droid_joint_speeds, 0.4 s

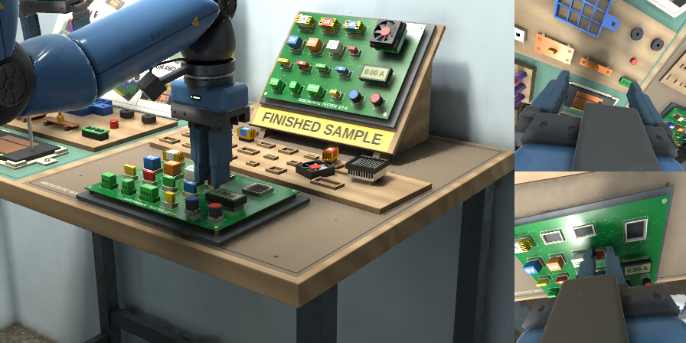R joints 6 -6 109 0 -104 -1, 394 -247 860, 0 0 -100, -9 -100 0, 19. L joints -5 16 101 0 -111 13, 532 174 957, 9 -1 -100, 14 -99 2, 94. Torso joints 747. Base. Camera -413 -874 1217, 78 53 -33, 56 -83 -2

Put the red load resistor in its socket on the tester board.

[0.03, 0.12, 0.00, 0.00, -0.12, -0.07, 0.77, 0.00, 0.00, -0.01, 0.00, 0.00, 0.00, 0.00, 0.000, 0.000, 0.000, 0.000]
